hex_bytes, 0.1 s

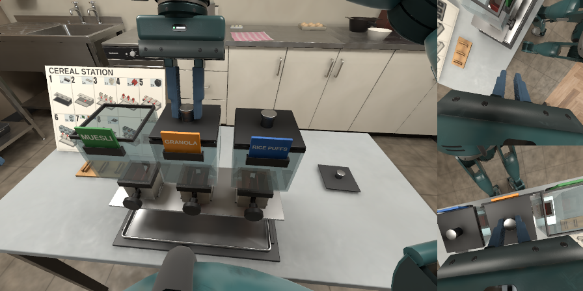R -49 153 252, -2 94 -34, -100 0 7, 23. L -312 183 161, 16 99 4, 19 1 -98, 18. Base. Camera 484, 0 67 74, 100 0 0

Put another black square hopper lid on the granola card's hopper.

8008028097FC7FF80CD71800800800800800800D6F800800800
